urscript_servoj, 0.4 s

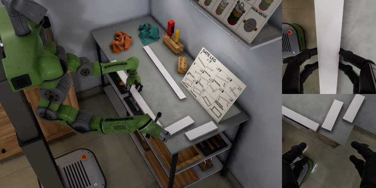R joints 36 -25 75 57 65 -114 67, 501 -364 190, 43 25 -87, 49 -87 0, 100, tips 18 -58 146, 18 58 147, -18 58 147, -18 -58 147. L joints -9 29 8 50 33 -105 -139, 591 119 20, 0 0 -100, 100 -1 0, 38, tips 19 25 145, 18 -28 145, -18 -28 145, -18 26 145. Torso joints 780. Base. Camera 21 -1138 1463, 30 61 -73, 89 -45 -1
servoj([0.6364, -0.4317, 1.3132, 0.9867, 1.1378, -1.9974, 1.1644]) # right
rq_move(54) # right
set_thumb([0.018, -0.058, 0.146]) # right
set_index([0.018, 0.058, 0.147]) # right
set_middle([-0.018, 0.058, 0.147]) # right
set_ring([-0.018, -0.058, 0.147]) # right
servoj([-0.1518, 0.5047, 0.1409, 0.8685, 0.5759, -1.8255, -2.4275]) # left
rq_move(179) # left
set_thumb([0.019, 0.025, 0.145]) # left
set_index([0.018, -0.028, 0.145]) # left
set_middle([-0.018, -0.028, 0.145]) # left
set_ring([-0.018, 0.026, 0.145]) # left
set_torso([0.780])
set_base([0.000, 0.000, 0.0000])

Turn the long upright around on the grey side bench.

rq_move(53) # right
set_thumb([0.018, -0.058, 0.147]) # right
set_ring([-0.018, -0.059, 0.147]) # right
servoj([-0.1524, 0.5080, 0.1321, 0.8610, 0.5656, -1.8039, -2.4365]) # left
rq_move(209) # left
set_thumb([0.019, -0.021, 0.117]) # left
set_index([0.019, 0.033, 0.095]) # left
set_middle([-0.018, 0.034, 0.093]) # left
set_ring([-0.018, -0.034, 0.099]) # left
set_base([0.000, 0.000, 0.0002])
